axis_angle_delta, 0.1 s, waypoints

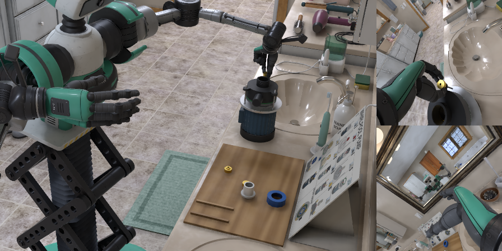R 426 -334 585, 31 95 -4, 95 -31 6, 96, tips 15 -12 123, 21 106 124, 4 106 125, -13 107 122, -28 104 102. L 390 639 229, 0 1 -100, 57 -82 -1, 23, tips 15 -28 124, 24 -66 125, 7 -65 125, -10 -40 66, -21 -39 60. Base. Camera 1015 -1106 1077, -41 75 -51, 87 50 4

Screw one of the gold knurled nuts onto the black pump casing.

right position: 0.0 0.0 0.0; rotation: -0.26 0.13 0.96 0.3
left position: -0.1 0.0 -0.1; rotation: -0.09 0.07 -0.99 4.6; gripper: 1.8; thumb: 0.0 -0.2 0.0; index: 0.0 0.3 0.0; middle: 0.0 0.0 0.0; ring: 0.0 0.0 -0.1; little: 0.0 0.0 0.0
base: 0.0 0.0 0.0
